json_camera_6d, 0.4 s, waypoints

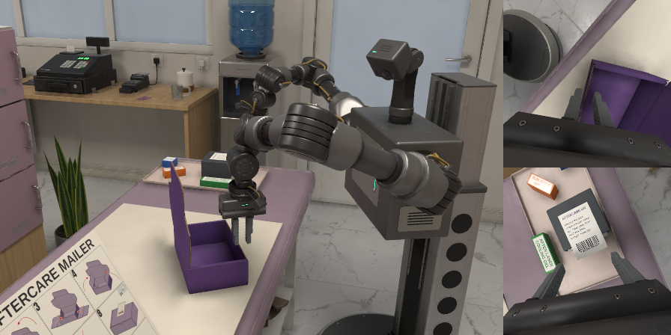R -31 -78 1902, -35 81 48, 42 -32 85, 85. L -24 182 1285, -1 93 36, -96 9 -27, 21. Base. Camera 736, 1 -93 -36
{"right": {"position": [-0.031, -0.078, 1.902], "rotation": [-0.839, -0.495, 0.228, 0.420, -0.321, 0.849], "gripper": 0.085}, "left": {"position": [-0.024, 0.182, 1.285], "rotation": [0.288, 0.347, -0.892, -0.957, 0.094, -0.273], "gripper": 0.021}, "base": [0.000, 0.000, 0.000]}

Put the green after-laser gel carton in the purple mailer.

{"right": {"position": [-0.032, -0.078, 1.901], "rotation": [-0.839, -0.495, 0.228, 0.420, -0.321, 0.849], "gripper": 0.085}, "left": {"position": [-0.025, 0.181, 1.284], "rotation": [0.288, 0.345, -0.893, -0.958, 0.097, -0.272], "gripper": 0.024}, "base": [0.000, 0.000, 0.000]}
